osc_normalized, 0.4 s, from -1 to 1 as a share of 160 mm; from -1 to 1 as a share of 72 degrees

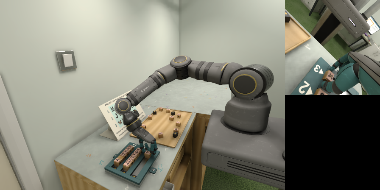R 382 158 35, 4 0 -100, -100 6 -4, 19, tips 13 17 104, 13 61 105, 5 36 59. Base. Camera 126 595 452, 49 -81 -31, -87 -49 -7

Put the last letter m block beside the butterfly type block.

[-0.003, -0.109, 0.173, -0.001, -0.001, 0.050, 0.53, 0.000, 0.000, 0.000, -0.004, 0.007, -0.001, 0.000, 0.000, 0.007, 0.000, 0.000, 0.000]
